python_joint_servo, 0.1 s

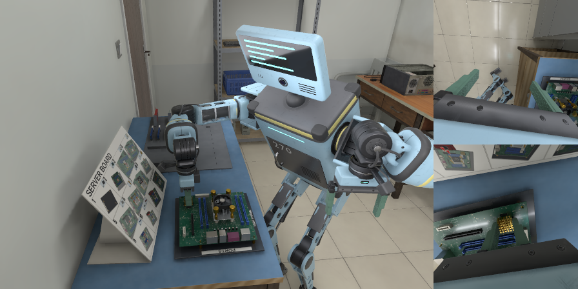R joints 121 25 -85 86 -91 94 96, 562 -108 61, 0 1 -100, -56 -83 0, 29. L joints 151 75 -88 118 113 -113 93, 380 379 225, -1 0 -100, 71 -71 -1, 110. Torso joints 336. Base. Camera 1036 612 751, -57 -67 -48, -76 65 -1
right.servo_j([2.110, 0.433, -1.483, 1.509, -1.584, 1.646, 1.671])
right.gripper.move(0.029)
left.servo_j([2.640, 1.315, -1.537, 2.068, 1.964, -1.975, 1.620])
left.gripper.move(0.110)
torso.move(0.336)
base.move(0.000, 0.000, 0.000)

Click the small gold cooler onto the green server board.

right.servo_j([2.102, 0.433, -1.486, 1.511, -1.591, 1.638, 1.671])
right.gripper.move(0.000)
